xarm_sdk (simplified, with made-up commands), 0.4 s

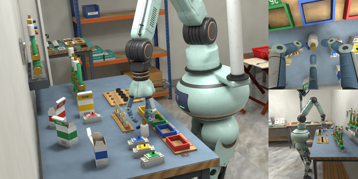R 352 276 75, 0 0 -100, 60 80 0, 43, tips 0 -29 147, 26 15 147, -25 15 147. Base. Camera 672 1447 574, -23 -92 -30, -96 27 -8
arm.set_servo_cartesian([352.3, 275.6, 75.0, 179.8, 0.0, 142.8])
arm.set_gripper_position(255)
arm.move_thumb(0.0, -29.0, 146.6)
arm.move_index(25.7, 14.9, 146.9)
arm.move_middle(-25.5, 14.6, 146.8)
base.move(0.0, 0.0, 0.0)

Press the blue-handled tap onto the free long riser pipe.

arm.set_servo_cartesian([352.9, 276.4, 48.3, 179.7, 0.0, 142.7])
arm.set_gripper_position(257)
arm.move_index(25.5, 14.8, 146.9)
arm.move_middle(-25.4, 14.5, 146.8)
base.move(0.1, -0.1, 0.0)
